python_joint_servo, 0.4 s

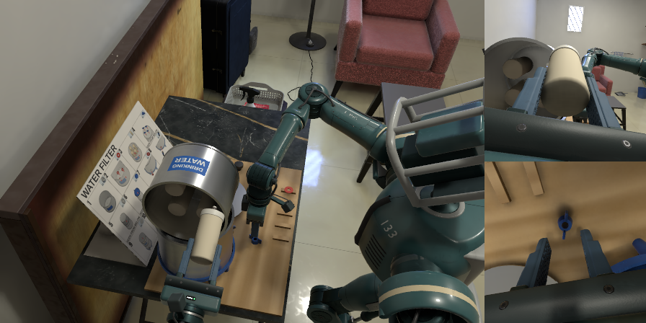R joints 98 34 -105 109 -88 77 -106, 418 -109 831, 1 0 -100, -1 100 0, 38. L joints 64 60 -59 89 0 64 -96, 488 181 1100, 0 -97 26, -99 -4 -13, 46. Torso joints 296. Base. Camera 333 682 1836, 12 -72 -69, -98 -20 3
right.servo_j([1.708, 0.590, -1.838, 1.901, -1.529, 1.352, -1.856])
right.gripper.move(0.038)
left.servo_j([1.125, 1.039, -1.025, 1.547, -0.003, 1.119, -1.673])
left.gripper.move(0.046)
torso.move(0.296)
base.move(0.000, 0.000, 0.000)

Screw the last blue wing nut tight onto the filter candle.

right.servo_j([1.651, 0.582, -1.871, 1.893, -1.595, 1.305, -1.843])
left.servo_j([1.182, 0.927, -1.043, 1.389, -0.137, 1.182, -1.748])
left.gripper.move(0.036)
